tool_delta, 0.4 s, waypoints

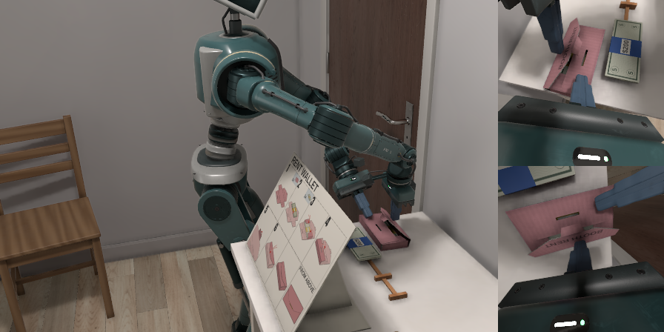R 374 777 1367, 2 98 19, -20 -19 96, 0. L 305 790 1408, 34 67 -66, -94 20 -29, 0. Base. Camera 828, -2 40 92, 100 6 0

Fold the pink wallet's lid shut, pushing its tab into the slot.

R513486502508501500500 L492501505499497500500
